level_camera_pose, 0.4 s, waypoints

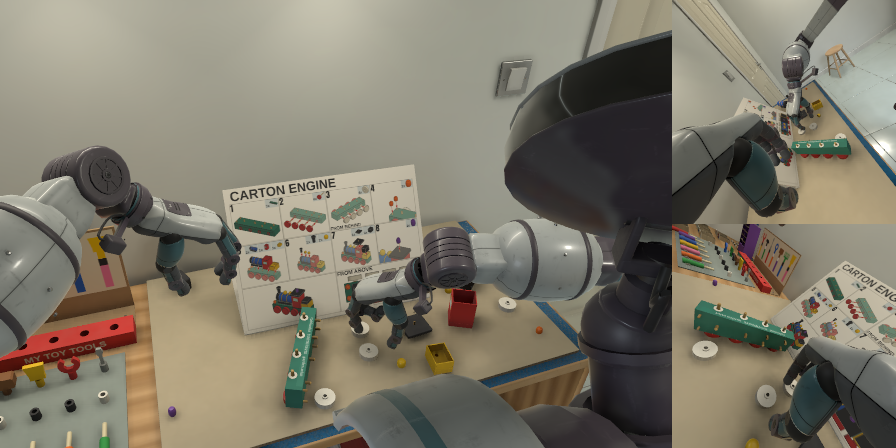R 91 773 754, 0 100 0, -85 0 52, 34, tips 21 21 153, 22 95 155, 8 54 93. L -208 567 671, 1 100 9, -86 6 -51, 46, tips 21 -25 153, 34 -91 154, 9 -92 155. Base. Camera 822, 1 56 83, 100 -2 0
R523693439500600500415500552034t500500500i500500500m500500500 L448642418501600509414506449046t500500500i500500500m500500500 B500500500

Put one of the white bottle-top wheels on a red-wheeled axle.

R520699434500600500414500551034 L448642418501600509414505448047
